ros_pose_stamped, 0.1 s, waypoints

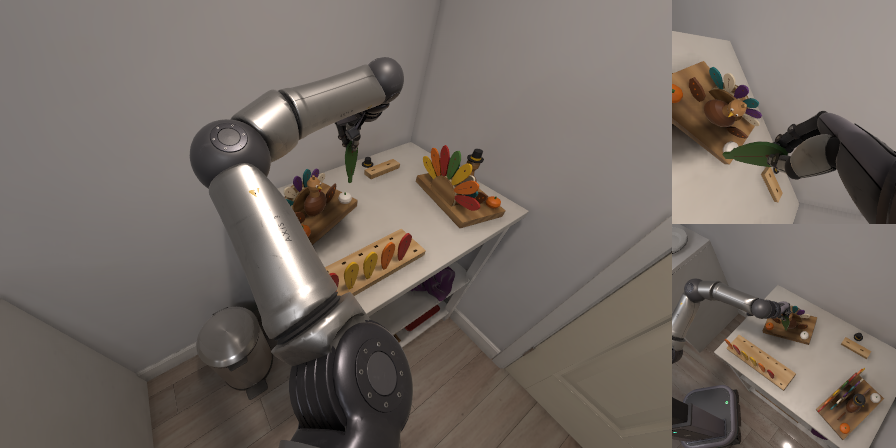R 154 -661 1138, -14 -22 -97, 82 -58 1, 1, tips 12 32 104, 20 46 106, 5 46 105, -9 36 46. Base. Head -78 45. Camera 67 -82 1455, 15 -69 -71, -98 -21 0
pose: {position: {x: 0.1541, y: -0.6606, z: 1.1379}, orientation: {x: 0.881, y: 0.456, z: -0.113, w: 0.064}}
gripper: {position: 0.0010}
thumb: {thumb_x: 0.0125, thumb_y: 0.0320, thumb_z: 0.1042}
index: {index_x: 0.0195, index_y: 0.0457, index_z: 0.1056}
middle: {middle_x: 0.0050, middle_y: 0.0455, middle_z: 0.1054}
ring: {ring_x: -0.0085, ring_y: 0.0357, ring_z: 0.0465}
base: {forward: 0.0000, left: 0.0000, turn_left: 0.000}
head: {pan: -1.357, tilt: 0.785}

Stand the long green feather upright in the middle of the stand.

pose: {position: {x: 0.2372, y: -0.6887, z: 1.1500}, orientation: {x: 0.873, y: 0.470, z: -0.110, w: 0.070}}
gripper: {position: 0.0000}
thumb: {thumb_x: 0.0136, thumb_y: 0.0466, thumb_z: 0.0990}
index: {index_x: 0.0181, index_y: 0.0376, index_z: 0.1016}
middle: {middle_x: 0.0045, middle_y: 0.0385, middle_z: 0.1015}
ring: {ring_x: -0.0085, ring_y: 0.0348, ring_z: 0.0472}
base: {forward: 0.0006, left: 0.0002, turn_left: -0.001}
head: {pan: -1.348, tilt: 0.786}
